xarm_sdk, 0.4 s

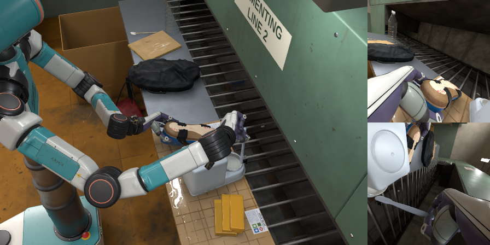R 722 -305 254, 86 4 -51, -6 100 -2, 0, tips 18 37 104, 19 58 104, 7 32 70, -8 29 64, -17 30 57. L 526 -101 81, 72 -39 -57, -48 -88 0, 71, tips 15 -5 122, 21 -94 122, 4 -87 123, -12 -84 120, -28 -85 106. Camera 340 -956 1107, 17 64 -75, 97 -25 1
right.set_servo_cartesian([721.8, -305.5, 253.9, -177.7, 59.1, -174.5])
right.set_gripper_position(0)
right.move_thumb(18.3, 37.1, 103.7)
right.move_index(18.9, 57.7, 104.2)
right.move_middle(7.0, 32.4, 70.0)
right.move_ring(-7.9, 28.7, 63.8)
right.move_little(-17.2, 30.4, 56.6)
left.set_servo_cartesian([525.6, -101.2, 81.0, -179.6, -54.9, -28.8])
left.set_gripper_position(649)
left.move_thumb(15.2, -4.6, 122.4)
left.move_index(21.0, -94.4, 121.7)
left.move_middle(3.8, -86.9, 123.2)
left.move_ring(-12.4, -84.0, 119.6)
left.move_little(-27.9, -84.7, 105.6)

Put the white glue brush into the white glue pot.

right.set_servo_cartesian([725.3, -272.2, 243.7, -177.5, 59.2, -168.5])
right.move_thumb(18.1, 38.2, 101.6)
right.move_index(19.8, 53.6, 102.2)
right.move_middle(7.0, 32.4, 73.2)
right.move_ring(-7.9, 29.7, 64.8)
right.move_little(-16.2, 31.4, 59.7)
left.set_servo_cartesian([525.7, -101.4, 80.9, -180.0, -54.9, -28.5])
left.set_gripper_position(517)
left.move_thumb(17.8, -22.2, 120.4)
left.move_index(19.9, -80.3, 123.7)
left.move_middle(4.0, -83.8, 123.0)
left.move_ring(-12.5, -83.5, 119.6)
left.move_little(-27.8, -84.8, 106.0)
